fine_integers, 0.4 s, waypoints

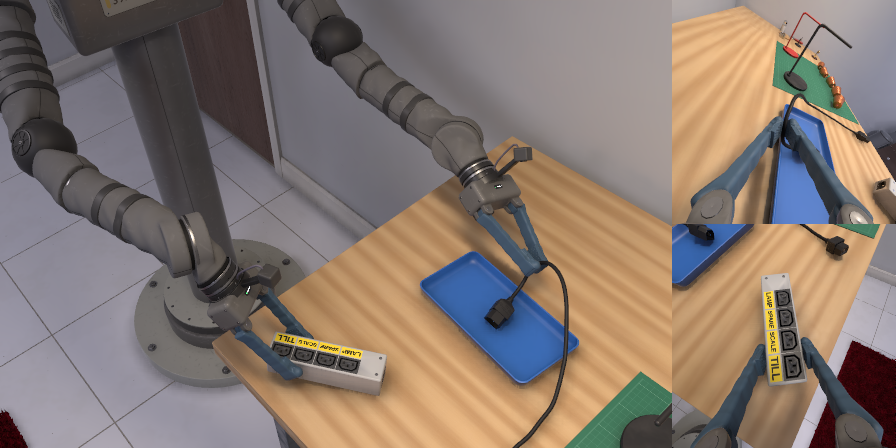R 805 -122 39, 49 34 -81, 68 -72 11, 50. L 907 276 71, 93 -11 -36, 3 -94 35, 5. Camera 1418 -371 986, -61 34 -71, 55 83 -7
80544,-12176,3928,-26444,-11042,-9176,4997,90720,27569,7081,23662,3186,15791,485

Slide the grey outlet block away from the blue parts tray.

77065,-7720,7148,-24350,-14319,-8147,4032,83185,31165,11673,22080,1764,15744,45
